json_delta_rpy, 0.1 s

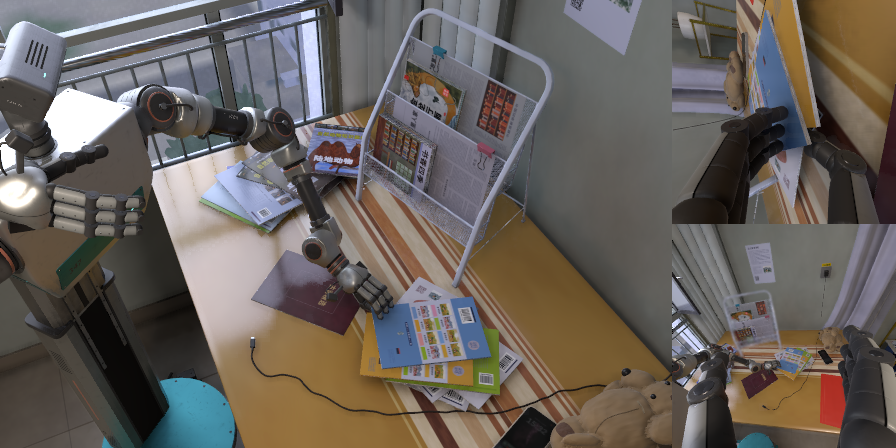R 420 -145 856, 50 81 -33, 85 -53 -3, 126, tips 0 -75 145, 23 74 147, 0 74 147, -23 74 147. L 598 358 47, 87 -19 -46, -45 10 -89, 11, tips 0 22 145, 23 -5 147, 0 -6 147, -23 -6 147. Base. Camera 1005 -575 1444, -34 60 -72, 89 45 -4

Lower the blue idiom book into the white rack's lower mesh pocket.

{"left": {"grip": 0.00, "thumb": {"thumb_x": 0.0, "thumb_y": -10.2, "thumb_z": -5.1}, "index": {"index_x": 0.0, "index_y": 5.4, "index_z": -3.2}, "middle": {"middle_x": 0.0, "middle_y": 5.0, "middle_z": -3.3}, "ring": {"ring_x": 0.0, "ring_y": 5.0, "ring_z": -3.3}}}
